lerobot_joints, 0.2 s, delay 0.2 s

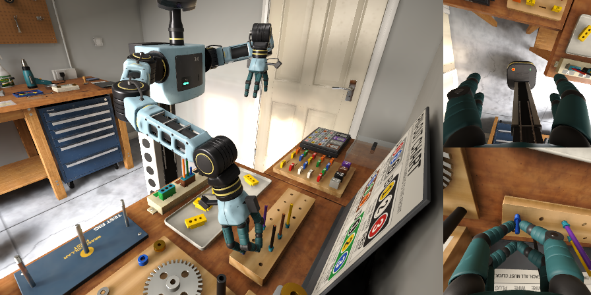R joints 77 55 -85 48 -88 56 81, 632 -510 62, 41 0 -91, -1 100 0, 4, tips 19 -9 132, 19 11 132, -19 5 127, -19 -5 127. L joints 103 31 -81 106 -75 102 -13, 407 68 262, 0 0 -100, 0 -100 0, 112, tips 19 66 131, 19 -66 131, -19 -66 131, -19 66 131. Torso joints 748. Base. Camera 738 -850 482, -42 78 -46, 88 48 2
{"right_j1.pos": 76.5, "right_j2.pos": 55.0, "right_j3.pos": -84.9, "right_j4.pos": 47.9, "right_j5.pos": -88.0, "right_j6.pos": 56.4, "right_j7.pos": 80.6, "right_grip.pos": 4, "right_thumb_x.pos": 18.6, "right_thumb_y.pos": -9.4, "right_thumb_z.pos": 131.6, "right_index_x.pos": 18.6, "right_index_y.pos": 10.8, "right_index_z.pos": 131.9, "right_middle_x.pos": -18.6, "right_middle_y.pos": 5.2, "right_middle_z.pos": 127.4, "right_ring_x.pos": -18.6, "right_ring_y.pos": -5.4, "right_ring_z.pos": 127.1, "left_j1.pos": 102.6, "left_j2.pos": 30.8, "left_j3.pos": -81.1, "left_j4.pos": 105.9, "left_j5.pos": -75.2, "left_j6.pos": 101.6, "left_j7.pos": -12.6, "left_grip.pos": 100, "left_thumb_x.pos": 18.5, "left_thumb_y.pos": 66.1, "left_thumb_z.pos": 131.0, "left_index_x.pos": 18.6, "left_index_y.pos": -66.1, "left_index_z.pos": 131.0, "left_middle_x.pos": -18.6, "left_middle_y.pos": -66.1, "left_middle_z.pos": 131.0, "left_ring_x.pos": -18.6, "left_ring_y.pos": 66.1, "left_ring_z.pos": 131.0, "t1.pos": 748.2, "forward.pos": 0.0, "left.pos": 0.0, "turn_left.pos": 0.0}

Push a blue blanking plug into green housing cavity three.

{"right_j1.pos": 76.5, "right_j2.pos": 54.9, "right_j3.pos": -84.9, "right_j4.pos": 47.8, "right_j5.pos": -87.9, "right_j6.pos": 56.4, "right_j7.pos": 80.6, "right_grip.pos": 0, "right_thumb_x.pos": 18.6, "right_thumb_y.pos": -2.1, "right_thumb_z.pos": 128.8, "right_index_x.pos": 18.6, "right_index_y.pos": -2.1, "right_index_z.pos": 127.4, "right_middle_x.pos": -18.6, "right_middle_y.pos": -10.8, "right_middle_z.pos": 115.0, "right_ring_x.pos": -18.6, "right_ring_y.pos": 11.7, "right_ring_z.pos": 114.6, "left_j1.pos": 102.6, "left_j2.pos": 30.8, "left_j3.pos": -81.1, "left_j4.pos": 105.9, "left_j5.pos": -75.2, "left_j6.pos": 101.6, "left_j7.pos": -12.6, "left_grip.pos": 100, "left_thumb_x.pos": 18.5, "left_thumb_y.pos": 66.1, "left_thumb_z.pos": 131.0, "left_index_x.pos": 18.6, "left_index_y.pos": -66.1, "left_index_z.pos": 131.0, "left_middle_x.pos": -18.6, "left_middle_y.pos": -66.1, "left_middle_z.pos": 131.0, "left_ring_x.pos": -18.6, "left_ring_y.pos": 66.2, "left_ring_z.pos": 131.0, "t1.pos": 748.2, "forward.pos": 0.0, "left.pos": 0.0, "turn_left.pos": 0.0}
